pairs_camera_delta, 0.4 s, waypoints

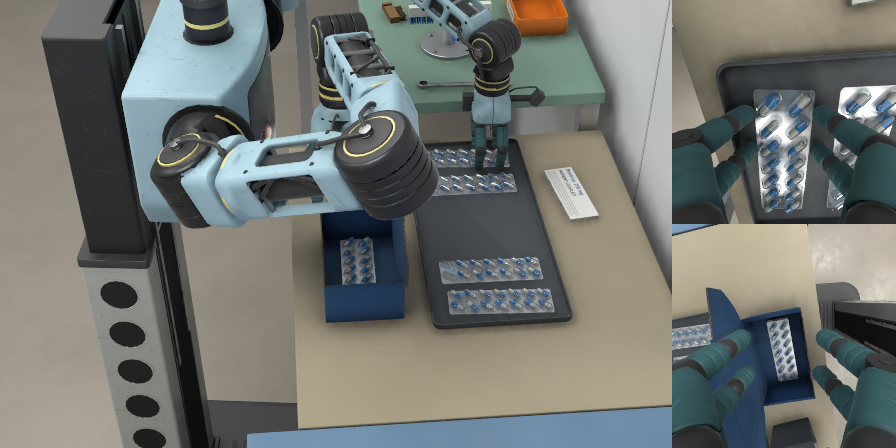R 11 -48 1539, 3 88 48, -99 -5 14, 53, tips 19 -35 131, 19 35 131, -19 35 131, -19 -35 131. L 270 -128 1957, 4 78 63, -2 63 -78, 48, tips 19 31 131, 19 -32 131, -19 -32 131, -19 32 131. Base. Camera 1961, -3 -78 -63

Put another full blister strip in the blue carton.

R: position x=+68 y=+23 z=-73 rotation rx=+3.4 ry=+21.7 rz=+14.7 grip=+1 thumb thumb_x=+0 thumb_y=+0 thumb_z=+0 index index_x=+0 index_y=+0 index_z=+0 middle middle_x=+0 middle_y=+0 middle_z=+0 ring ring_x=+0 ring_y=+0 ring_z=+0 | L: position x=+0 y=+2 z=+1 grip=-20 thumb thumb_x=+0 thumb_y=-7 thumb_z=+0 index index_x=+0 index_y=+10 index_z=-1 middle middle_x=+0 middle_y=+10 middle_z=-1 ring ring_x=+0 ring_y=-11 ring_z=-1 | base forward=+0 left=+0 turn_left=+0.0
